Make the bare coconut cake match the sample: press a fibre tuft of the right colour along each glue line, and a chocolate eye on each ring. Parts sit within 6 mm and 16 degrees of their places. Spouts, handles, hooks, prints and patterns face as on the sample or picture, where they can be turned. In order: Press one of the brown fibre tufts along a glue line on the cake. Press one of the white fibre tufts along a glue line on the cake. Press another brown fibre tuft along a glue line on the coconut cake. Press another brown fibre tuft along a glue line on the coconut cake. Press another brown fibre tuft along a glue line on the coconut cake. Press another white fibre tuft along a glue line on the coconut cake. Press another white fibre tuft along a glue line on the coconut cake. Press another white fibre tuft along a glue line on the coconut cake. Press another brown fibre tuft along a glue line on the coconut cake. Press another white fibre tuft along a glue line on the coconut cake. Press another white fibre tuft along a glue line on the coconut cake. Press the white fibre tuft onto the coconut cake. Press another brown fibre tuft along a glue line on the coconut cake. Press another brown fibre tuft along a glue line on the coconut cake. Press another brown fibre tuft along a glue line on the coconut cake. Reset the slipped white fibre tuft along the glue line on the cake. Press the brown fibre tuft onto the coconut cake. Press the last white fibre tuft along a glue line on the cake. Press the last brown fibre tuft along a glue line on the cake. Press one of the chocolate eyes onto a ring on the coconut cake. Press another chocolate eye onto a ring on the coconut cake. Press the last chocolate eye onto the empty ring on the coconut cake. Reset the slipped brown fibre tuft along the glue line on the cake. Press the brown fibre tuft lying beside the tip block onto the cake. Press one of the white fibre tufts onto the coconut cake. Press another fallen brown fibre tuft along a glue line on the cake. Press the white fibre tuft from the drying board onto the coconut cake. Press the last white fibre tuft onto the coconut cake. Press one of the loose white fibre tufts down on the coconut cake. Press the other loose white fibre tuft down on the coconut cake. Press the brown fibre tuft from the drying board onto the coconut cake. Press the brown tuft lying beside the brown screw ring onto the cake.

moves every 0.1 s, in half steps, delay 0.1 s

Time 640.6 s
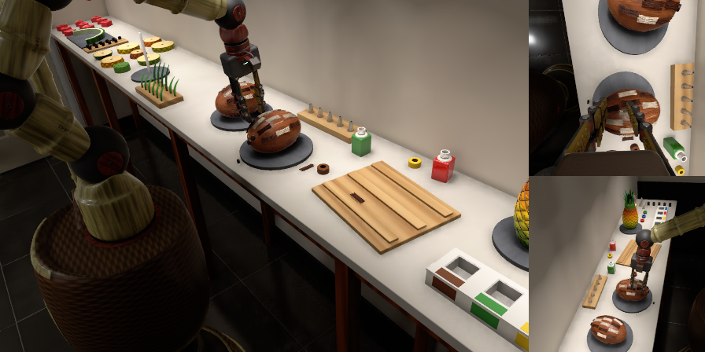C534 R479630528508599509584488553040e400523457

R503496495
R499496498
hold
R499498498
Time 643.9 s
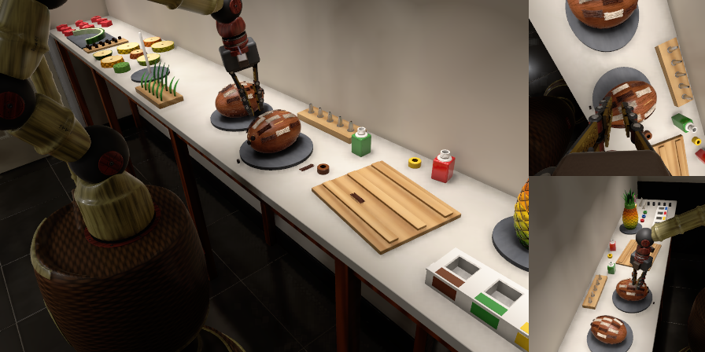C534 R480627529514599506598485516019e400522456

R503496497502536499500
R503496497501536498500
R502496499501536498500
R504498499502536499500
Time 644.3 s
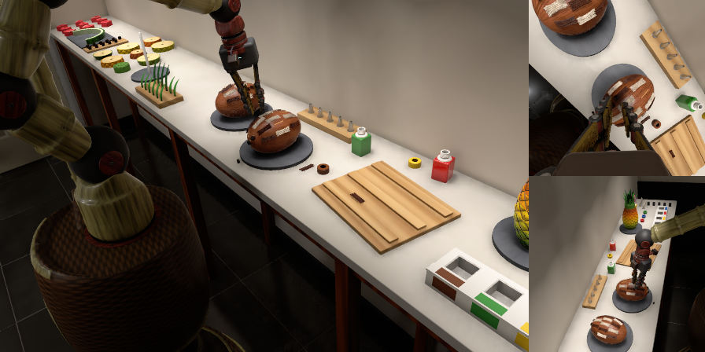C534 R481626528517599503598484488019e400522457

R505498497502536499500
R503496497502536499500
R502494499502536499500
R502496499502536499500
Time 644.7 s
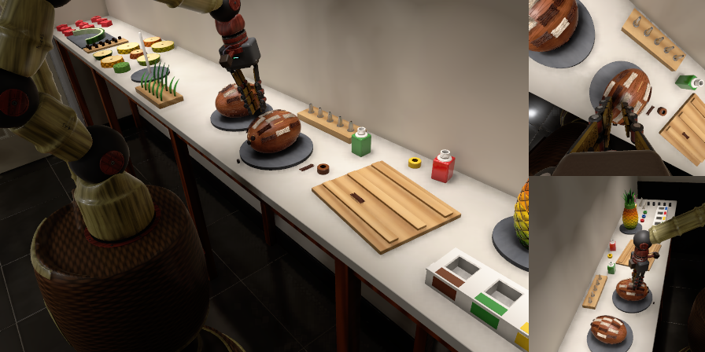C534 R482626529518598500591483462019e401522458

R504496499501536498500
R505496497501536498500
R505496497502536499500
R505496497502536499500
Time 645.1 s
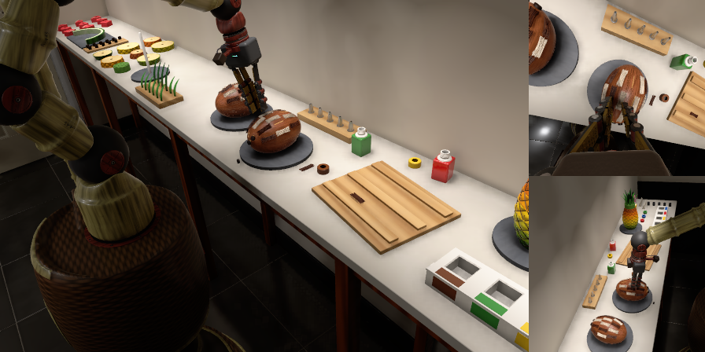C534 R483626529519598496579482441019e403522460

R505496497503534497500
R504498499501532496500
R504498499501530498500
R504498499502522501500
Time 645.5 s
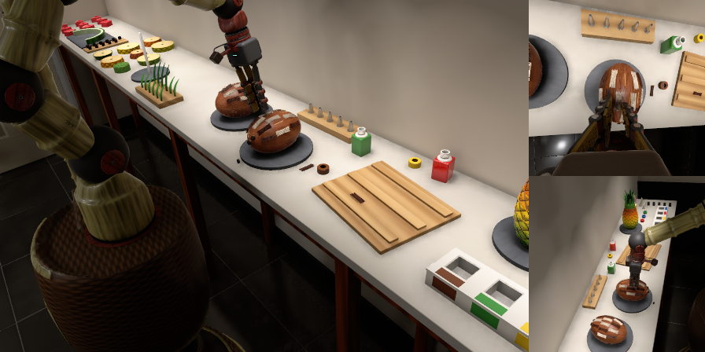C534 R485626529519598491558482421019e405522463

R503498497502514501500
R501496496500508500500
R499496498501504498500
R499498498
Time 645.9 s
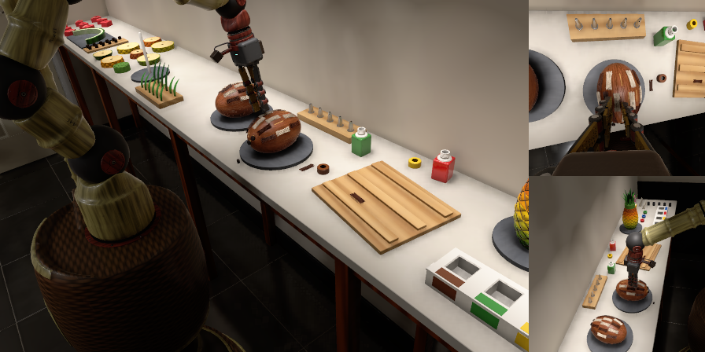C534 R485626529518598490550482415019e406523463

Re501512502
hold
hold
hold
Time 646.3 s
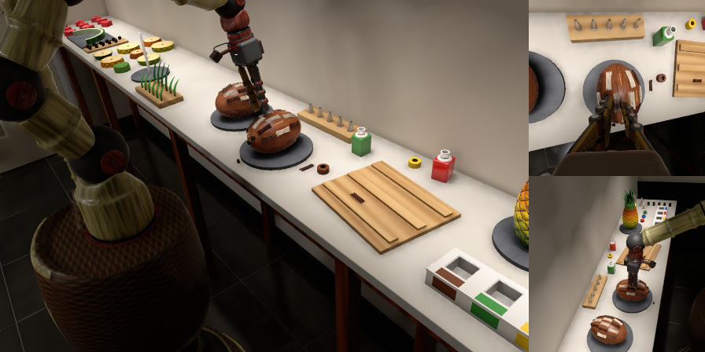C534 R485626529519598490549482415019e406523463

R504502499499500504500
R508508500500498506500
R509510498
R503508495
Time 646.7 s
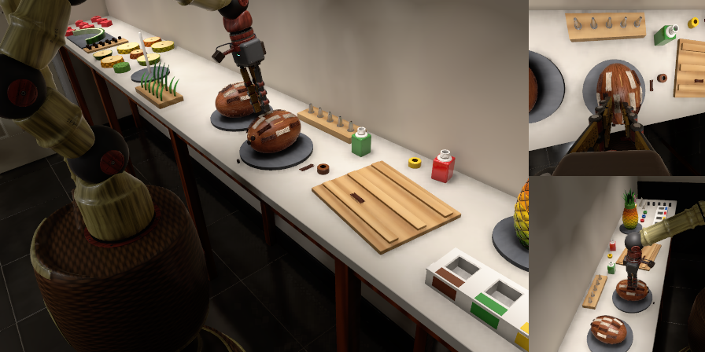C534 R487628529516598490551484415019e408524465

R499504496
R499502498
hold
hold
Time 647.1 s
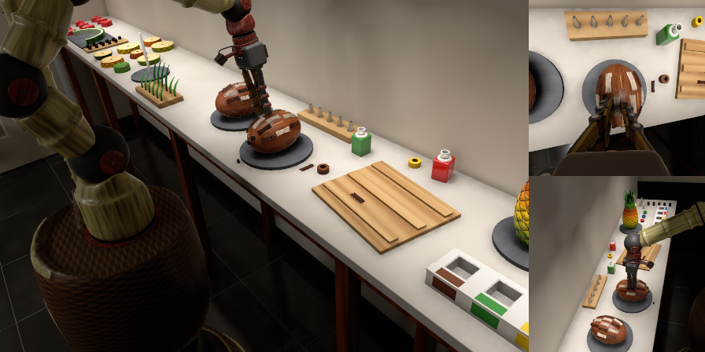C534 R487630529516598490551484415019e408524465

hold
R499498496
Re503508505
hold
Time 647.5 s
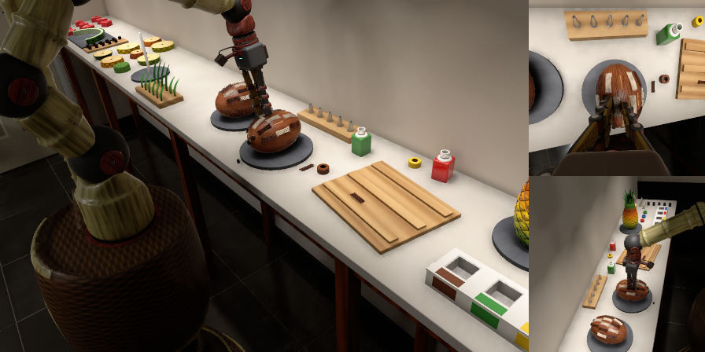C534 R487630529516598490551484415019e408524465

hold
hold
R499498498
R499500498
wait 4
R499498496500500500490
hold
hold
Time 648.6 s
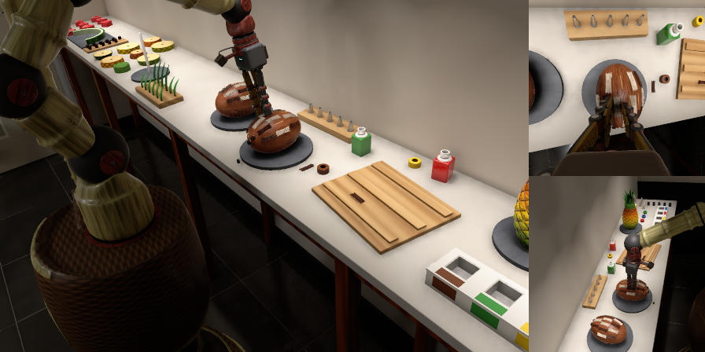C534 R487630529516598490551484415019e408524465

hold
R501496498
hold
hold
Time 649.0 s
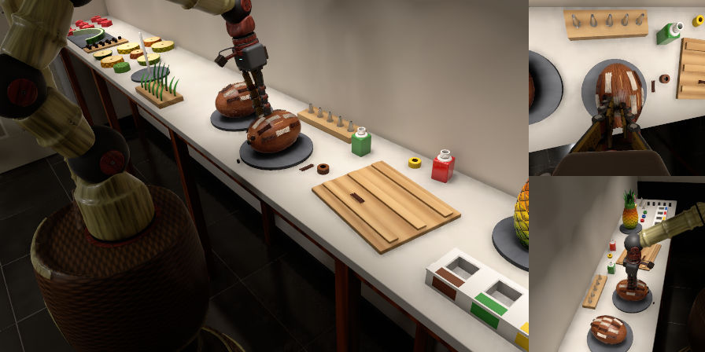C534 R487630529516598490551484415011e408524465

R499494498
R497490497
R497488497
R498488499
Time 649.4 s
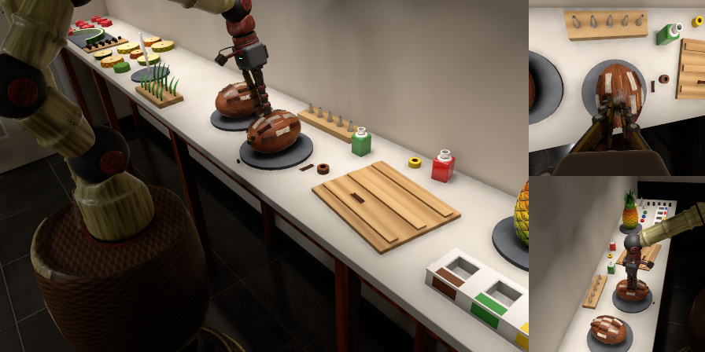C534 R487629529516598490551483415011e408524465

R498490499
hold
hold
R503496497499496504500
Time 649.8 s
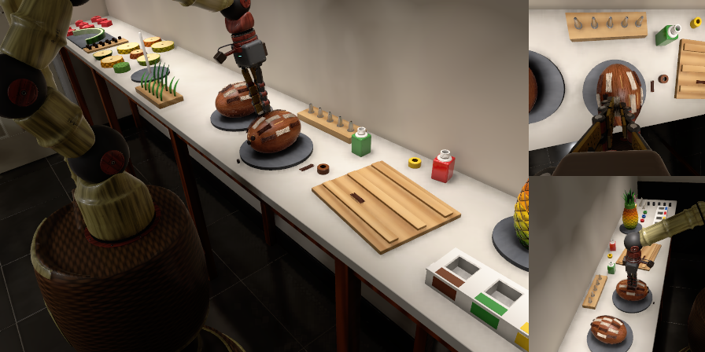C534 R487628529516598490551483415011e407524465

R507494498500492506500
R509496498500490508500
R506496500500490506500
R504496499501494504500
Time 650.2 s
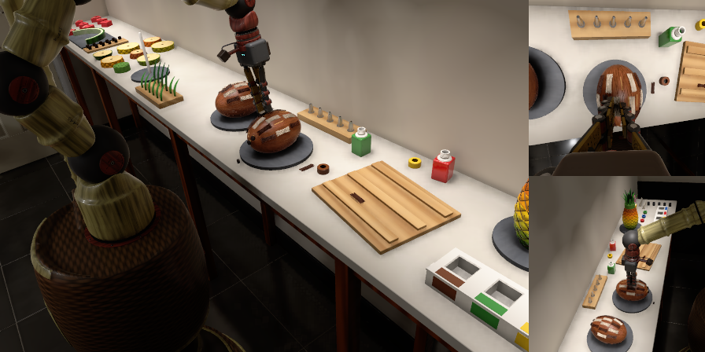C534 R488628529512599491555485418011e409524466

hold
hold
hold
R497502495500498500500
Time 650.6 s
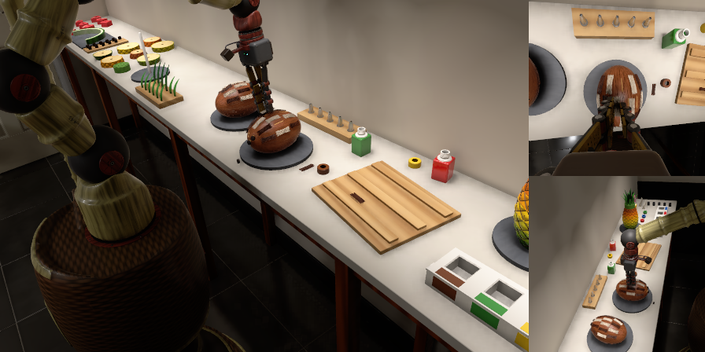C534 R489628529510599491558487420011e410524467

R497508495
R499510496500498500500
R499506496
R499502496
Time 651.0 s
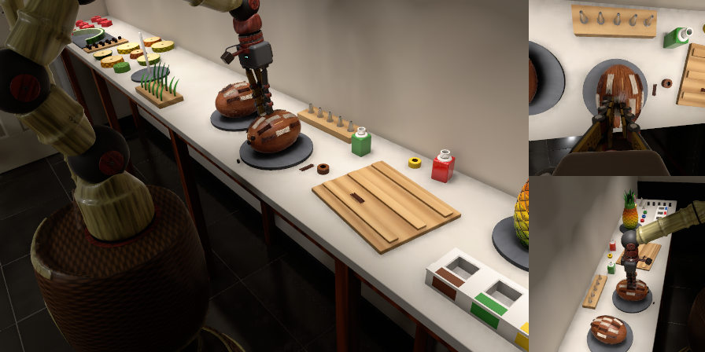C534 R488630529510599491559487420011e410524467

hold
hold
R499498498500500500507
hold
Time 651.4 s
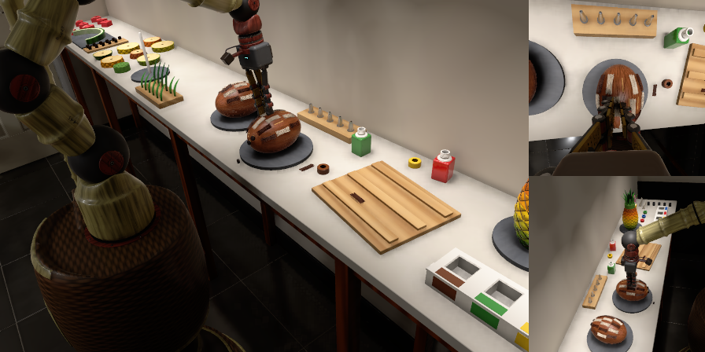C534 R488630529511599491559487420011e410524467

hold
hold
hold
hold
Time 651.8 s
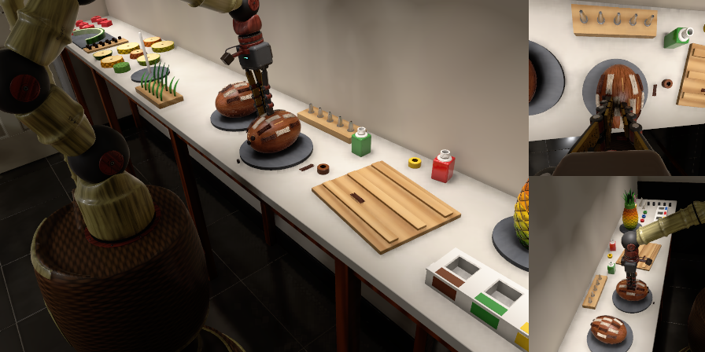C534 R488630529511599491559487420018e410524467

hold
hold
R496484499497500497500
R493472504495500497500
R486478513493500494500
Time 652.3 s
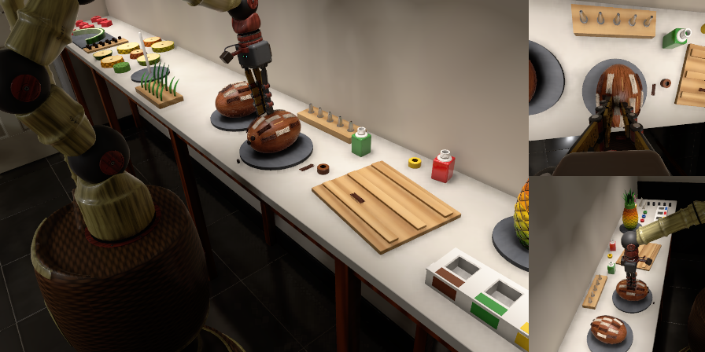C534 R488628529512599490559485421018e410524467

R483496518493500494500
R488508513
R498510501
R502508494
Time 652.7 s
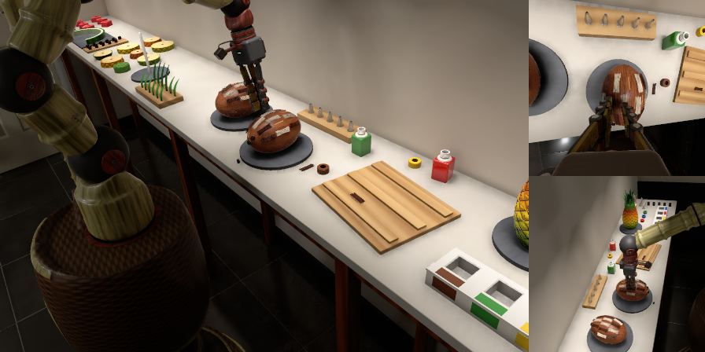C534 R485628533515598486558480421018e410524468

R502506494
hold
hold
hold
R499500498
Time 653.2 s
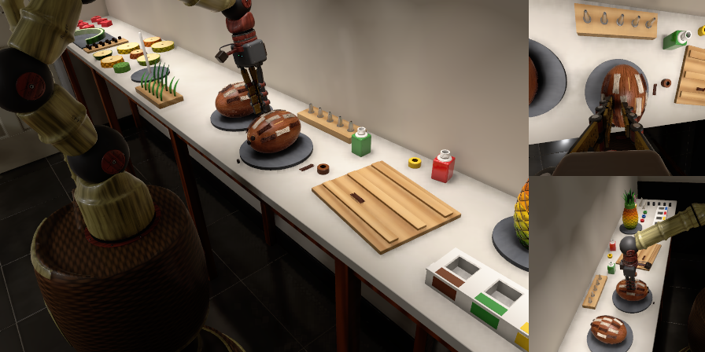C534 R486630532515598486558480421018e410524469

hold
hold
R499502498
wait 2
R499496498e501508502
R497490497
R496480499
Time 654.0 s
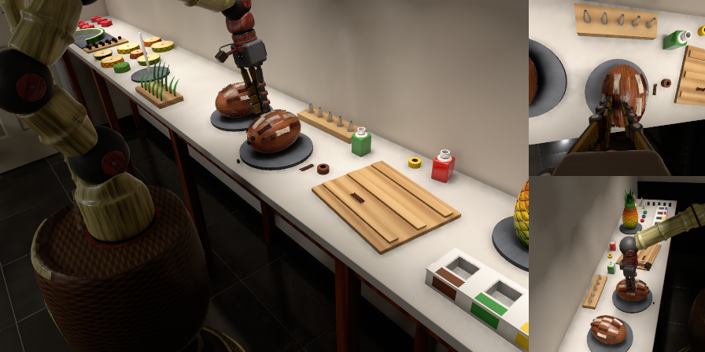C534 R486629532514598486558480421018e410525469

R496474499
R500476492505500503500
R506480485512500509500
R512482476517500513500
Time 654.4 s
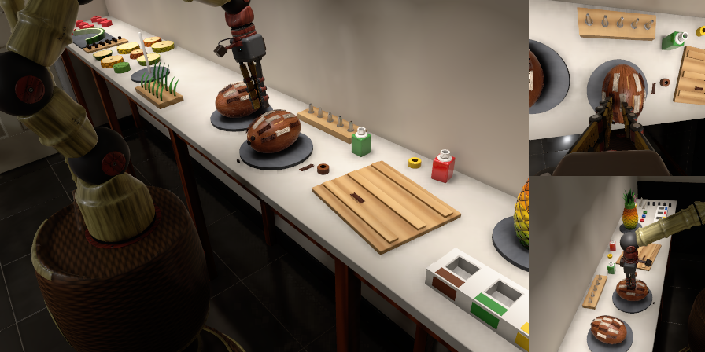C534 R486625532513599489559483421018e409524467

R516484471523500514500
R517486467527500515500
R519486466526500517500
R519494466526498517500
